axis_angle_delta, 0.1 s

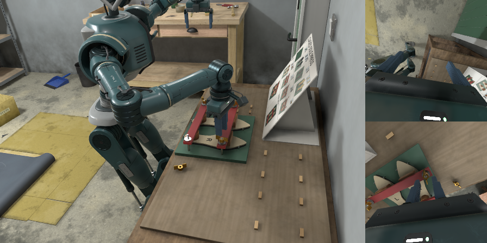R 452 -309 135, 0 0 -100, -39 -92 0, 30. L 306 401 287, -1 1 -100, 99 -12 -1, 110. Base. Camera 507 -1203 730, -17 83 -53, 99 15 -8

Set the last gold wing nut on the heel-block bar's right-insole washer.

right position: -1.9 -1.0 1.2; rotation: 0.00 0.00 1.00 6.0
left position: 0.0 0.0 0.0
base: 0.0 0.0 0.0
